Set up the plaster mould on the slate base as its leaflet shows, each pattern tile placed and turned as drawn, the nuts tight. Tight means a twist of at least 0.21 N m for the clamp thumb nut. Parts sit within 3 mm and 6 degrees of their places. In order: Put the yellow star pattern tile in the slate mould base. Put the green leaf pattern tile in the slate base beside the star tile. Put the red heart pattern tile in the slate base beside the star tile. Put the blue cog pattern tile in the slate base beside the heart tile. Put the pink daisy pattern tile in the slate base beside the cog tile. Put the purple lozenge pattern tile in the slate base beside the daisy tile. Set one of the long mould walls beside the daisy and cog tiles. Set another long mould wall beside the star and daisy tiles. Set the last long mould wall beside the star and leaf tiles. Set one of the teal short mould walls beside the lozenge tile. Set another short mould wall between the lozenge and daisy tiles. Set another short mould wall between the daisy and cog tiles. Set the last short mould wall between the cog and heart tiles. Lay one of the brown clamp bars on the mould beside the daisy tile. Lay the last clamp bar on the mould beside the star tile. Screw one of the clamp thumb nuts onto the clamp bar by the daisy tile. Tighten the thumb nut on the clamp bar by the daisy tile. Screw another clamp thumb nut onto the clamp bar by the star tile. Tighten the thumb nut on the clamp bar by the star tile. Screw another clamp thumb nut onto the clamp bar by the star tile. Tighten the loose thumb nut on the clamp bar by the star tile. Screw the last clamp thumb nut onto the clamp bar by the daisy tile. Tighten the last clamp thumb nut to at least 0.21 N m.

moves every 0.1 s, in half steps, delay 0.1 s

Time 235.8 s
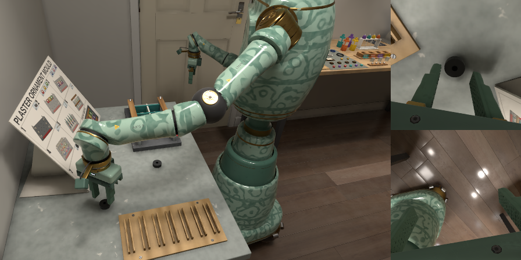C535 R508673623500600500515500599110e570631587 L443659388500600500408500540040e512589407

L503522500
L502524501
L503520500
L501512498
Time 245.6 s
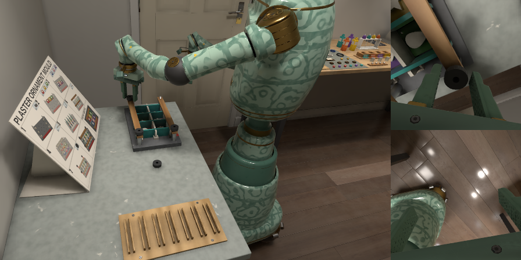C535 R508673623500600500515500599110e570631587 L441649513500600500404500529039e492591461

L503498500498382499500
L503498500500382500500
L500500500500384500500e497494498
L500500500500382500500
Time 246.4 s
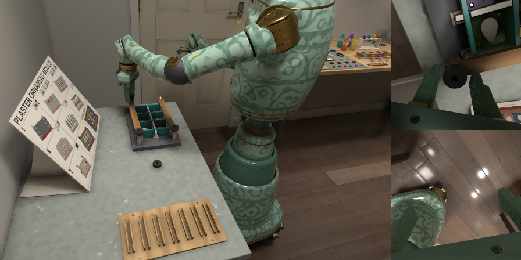C535 R508673623500600500515500599110e570631587 L441649513500600500491500400038e491590460

L502498501500382500500
L501500498500384500500
L500500500500392500461
L500500500500432500500
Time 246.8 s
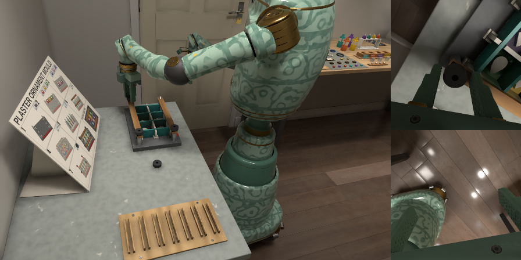C535 R508673623500600500515500599110e570631587 L441649513500600500570500429038e491590460

L503500500500476500500
hold
hold
hold
L501500498500548500500
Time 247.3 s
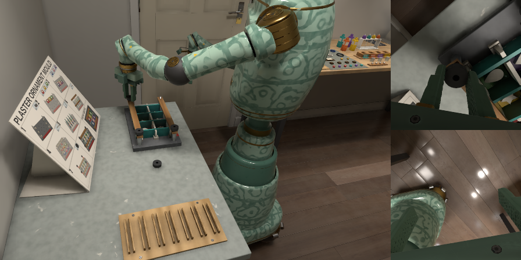C535 R508673623500600500515500599110e570631587 L441649513500600500583500445028e491591460

L501500498500596500500
L503500500500614500500
L503500500500616500500
L503500500500618500500
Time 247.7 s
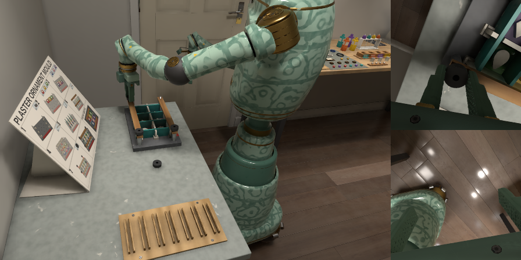C535 R508673623500600500515500599110e570631587 L441649513500600500542500409028e491591461

L503500500500616500500
L502500497500614500500
L502500497501616498500
L502500497501614498500
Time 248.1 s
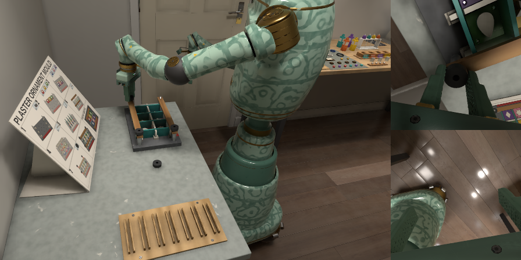C535 R508673623500600500515500599110e570631587 L441649513500600500457500410028e492591461

L502500497500616500500
L502500497500618500500
L501500496500616500500
L501500496500614500500
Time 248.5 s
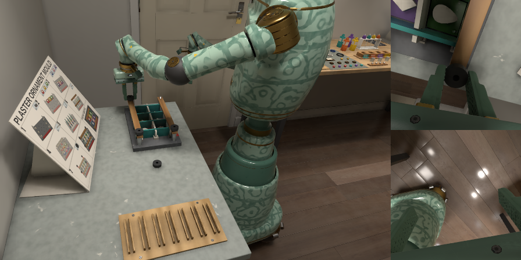C535 R508673623500600500515500599110e570631587 L441649513500600500403500474028e492591461

L501500496500616500500
L501500496500614500500
L499500494500616500500
L499500494500616500500
